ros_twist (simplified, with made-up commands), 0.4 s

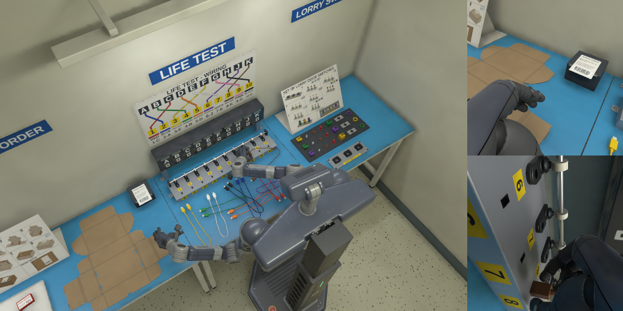R 635 -114 57, 2 -76 -65, 100 -1 5, 12, tips 15 28 124, 16 66 126, 7 44 71, -10 42 63, -21 39 57. L 408 501 180, 49 -42 -77, -65 -76 0, 96, tips 15 12 123, 21 -106 124, 4 -106 125, -13 -107 122, -28 -104 102. Base. Camera -347 503 1855, 48 -25 -84, -52 -85 -5

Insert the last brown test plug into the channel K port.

right_twist: {linear: {x: -0.001, y: 0.016, z: 0.006}, angular: {x: 0.00, y: 0.00, z: 0.00}}
right_gripper: {position: 0.012}
right_thumb: {thumb_x: 0.000, thumb_y: 0.000, thumb_z: 0.000}
right_index: {index_x: 0.000, index_y: 0.000, index_z: 0.000}
right_middle: {middle_x: 0.000, middle_y: -0.001, middle_z: 0.008}
right_ring: {ring_x: 0.000, ring_y: -0.005, ring_z: 0.003}
right_little: {little_x: 0.003, little_y: -0.003, little_z: 0.008}
left_twist: {linear: {x: 0.000, y: 0.000, z: 0.000}, angular: {x: 0.00, y: 0.00, z: 0.00}}
left_gripper: {position: 0.096}
left_thumb: {thumb_x: 0.000, thumb_y: 0.000, thumb_z: 0.000}
left_index: {index_x: 0.000, index_y: 0.000, index_z: 0.000}
left_middle: {middle_x: 0.000, middle_y: 0.000, middle_z: 0.000}
left_ring: {ring_x: 0.000, ring_y: 0.000, ring_z: 0.000}
left_little: {little_x: 0.000, little_y: 0.000, little_z: 0.000}
cmd_vel: {linear: {x: 0.000, y: 0.000}, angular: {z: 0.000}}
